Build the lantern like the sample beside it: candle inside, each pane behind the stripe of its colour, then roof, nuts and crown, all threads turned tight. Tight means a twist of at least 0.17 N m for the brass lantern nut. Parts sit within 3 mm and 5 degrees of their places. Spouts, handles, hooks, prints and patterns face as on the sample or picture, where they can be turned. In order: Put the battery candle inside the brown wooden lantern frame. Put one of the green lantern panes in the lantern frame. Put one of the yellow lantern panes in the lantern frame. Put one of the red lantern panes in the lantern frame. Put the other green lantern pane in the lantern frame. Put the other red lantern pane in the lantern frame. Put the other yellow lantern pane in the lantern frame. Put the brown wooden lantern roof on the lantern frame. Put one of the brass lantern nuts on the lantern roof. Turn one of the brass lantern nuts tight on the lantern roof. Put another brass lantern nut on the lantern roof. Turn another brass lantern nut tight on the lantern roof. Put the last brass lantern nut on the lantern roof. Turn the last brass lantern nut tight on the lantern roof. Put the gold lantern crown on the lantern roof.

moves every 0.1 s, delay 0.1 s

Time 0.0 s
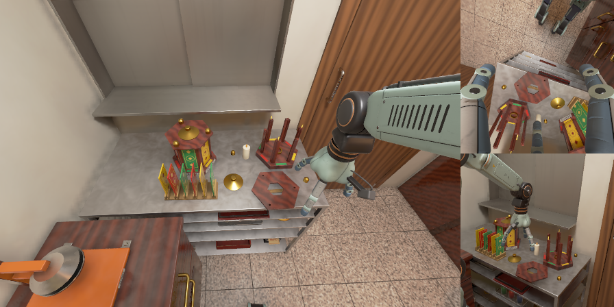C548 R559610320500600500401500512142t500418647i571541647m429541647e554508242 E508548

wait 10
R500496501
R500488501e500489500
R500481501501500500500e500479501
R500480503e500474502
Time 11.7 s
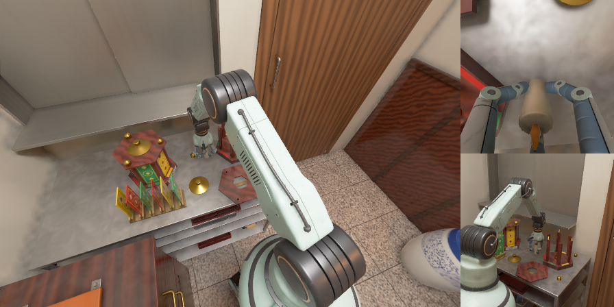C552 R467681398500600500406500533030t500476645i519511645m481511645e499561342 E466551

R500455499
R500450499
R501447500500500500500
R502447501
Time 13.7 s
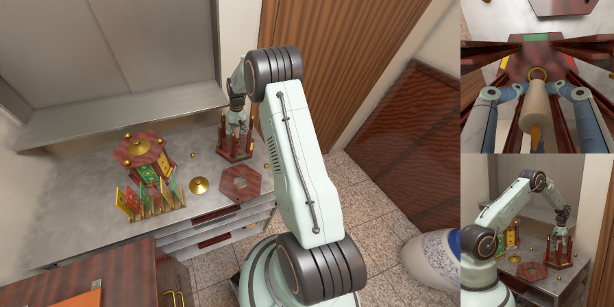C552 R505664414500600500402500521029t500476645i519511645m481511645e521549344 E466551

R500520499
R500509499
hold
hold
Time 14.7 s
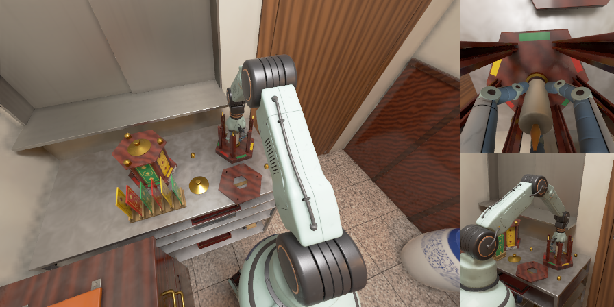C552 R505672414500600499402500521029t500476645i519511645m481511645e520555348 E466551

R500506500
R499505500
R500505500
R500505500
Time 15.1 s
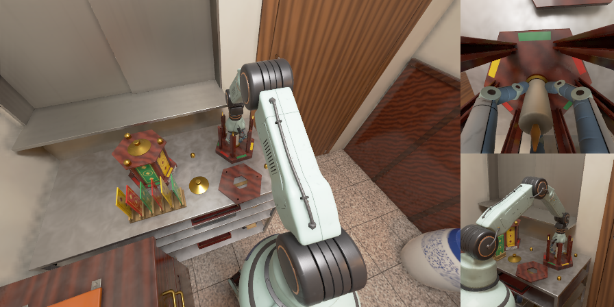C552 R505675414502600498402502521029t500476645i519511645m481511645e520558349 E466551

R500505500
R500505500
R500504500
R500502500t500516492m519487489
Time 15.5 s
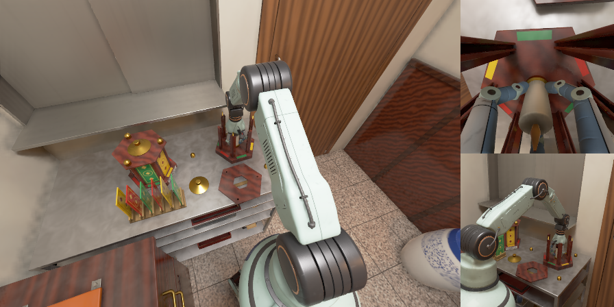C552 R505677414502600498402502521029t500476645i520511645m481511645e519559350 E466551

hold
hold
R501500498t500524487i471483481m528482481
R501499496t500528484i468481476m532480476
R501499495i468481476m532480475
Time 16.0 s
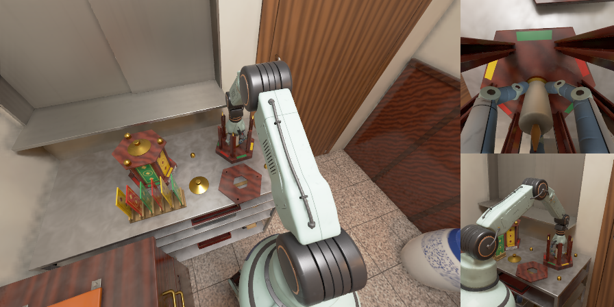C552 R505677414502600498402502521029t500476645i519511645m481511645e519559350 E466551

R502500494i468480476m533480475
R503500493
R503500492
R503500491
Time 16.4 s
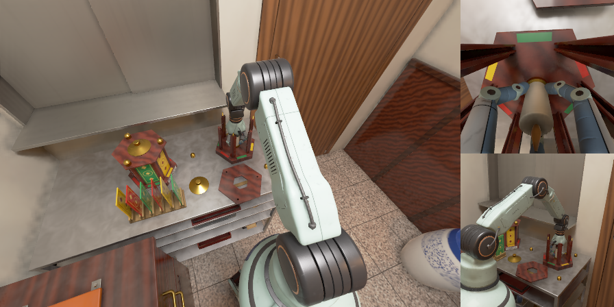C552 R506677413502600499402502521029t500477645i518512644m480511645e520557348 E466551

R503500490
R503500490
R503500489
R504500489i471478477m535481475
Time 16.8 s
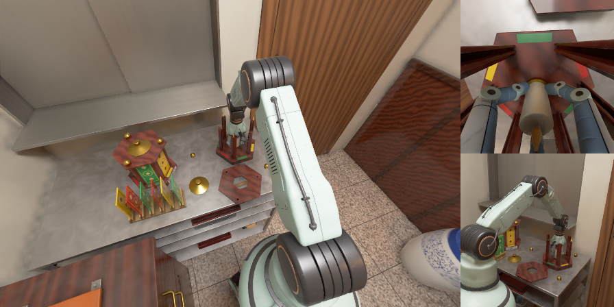C552 R506677411501600499402502521029t500477645i517512644m480511645e520556347 E466551

R504500489
R504500489
R504501489i469479475
R503501490
